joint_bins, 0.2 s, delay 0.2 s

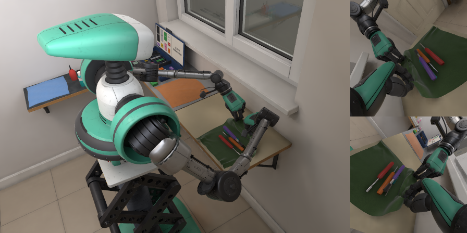R joints 37 27 -32 87 65 -72 -70, 536 -100 67, 28 0 -96, -1 100 0, 0, tips 16 44 123, 24 55 125, 6 54 124, -10 43 56, -22 42 51. L joints 56 31 -62 85 76 -56 -56, 536 28 68, 27 0 -96, 0 100 0, 0, tips 16 -42 123, 24 -54 125, 6 -54 124, -10 -43 56, -22 -42 51. Torso joints 277. Base. Camera -101 -771 956, 29 71 -65, 88 -45 -10

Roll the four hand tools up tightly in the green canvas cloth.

144 114 125 87 130 128 115 0 128 128 128 128 128 128 128 127 128 128 128 128 128 128 128 133 107 131 83 141 122 103 0 128 128 128 128 128 128 128 128 128 128 128 128 128 128 128 128 128 128 128
